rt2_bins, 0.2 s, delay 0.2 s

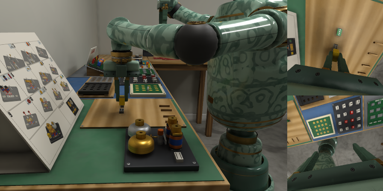R 332 -245 302, 0 0 -100, 0 -100 0, 110. L 515 160 54, 0 0 -100, -100 0 0, 17. Base. Camera 488 893 266, -6 -96 -27, -100 6 1

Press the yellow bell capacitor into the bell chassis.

0 128 128 128 128 128 128 0 115 157 142 128 128 128 254 128 128 128
